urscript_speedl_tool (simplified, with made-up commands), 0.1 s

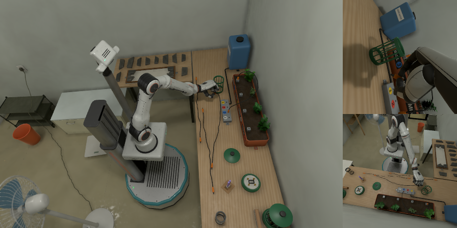R 175 1301 1072, 56 82 -13, 62 -31 72, 0, tips 24 53 154, 26 78 156, 9 64 89, -14 60 80, -31 59 72. Base. Camera 1402, -12 81 57, 99 14 0

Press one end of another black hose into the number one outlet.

speedl(in_tool([-0.094, 0.032, 0.041, -0.38, -0.62, -0.81]), a=5)
rq_move(255)
set_thumb([0.000, 0.000, 0.000])
set_index([0.000, 0.000, 0.000])
set_middle([0.000, 0.000, 0.000])
set_ring([0.000, 0.000, 0.000])
set_little([0.000, 0.000, 0.000])
set_base([0.000, 0.000, 0.00])
